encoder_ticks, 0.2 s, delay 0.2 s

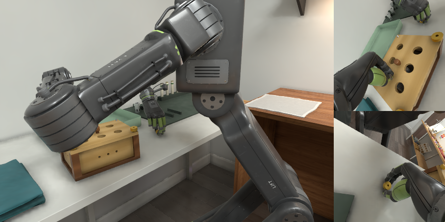R joints 45 60 -82 114 95 -66 -88, 244 -193 775, 0 -1 -100, -66 75 0, 22, tips 15 27 125, 24 64 126, 6 63 126, -10 40 66, -22 39 59. L joints 53 48 -66 110 78 -58 -21, 418 100 880, 0 -1 -100, -27 96 -1, 0, tips 12 -43 123, 18 -50 125, 4 -48 124, -10 -43 56, -22 -41 51. Torso joints 436. Base. Camera -26 768 1192, 22 -92 -31, -97 -22 -3
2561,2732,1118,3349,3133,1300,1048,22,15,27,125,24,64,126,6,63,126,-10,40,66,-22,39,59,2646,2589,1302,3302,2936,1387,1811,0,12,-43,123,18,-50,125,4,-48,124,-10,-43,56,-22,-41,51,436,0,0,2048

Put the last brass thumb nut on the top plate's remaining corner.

2560,2731,1118,3346,3135,1300,1046,4,16,39,121,23,58,124,6,57,123,-10,40,64,-21,39,58,2642,2587,1298,3297,2931,1389,1809,0,18,-68,111,19,-37,119,5,-38,118,-11,-43,56,-22,-41,51,436,0,0,2048
